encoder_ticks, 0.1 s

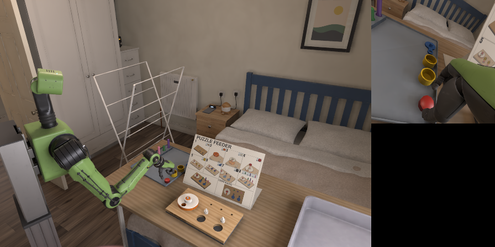R joints 18 -2 105 -86 5, 562 -131 50, 0 9 -100, 100 -5 -1, 27, tips 15 18 124, 15 76 125, 6 43 74, -10 40 66. Torso joints 696. Base. Camera -125 -1170 995, 57 70 -44, 77 -64 -2
2256,2021,3244,1064,2101,27,15,18,124,15,76,125,6,43,74,-10,40,66,696,0,0,2048

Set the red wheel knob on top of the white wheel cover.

2253,2023,3239,1072,2102,27,15,17,124,15,77,125,6,44,74,-10,40,66,696,0,0,2048
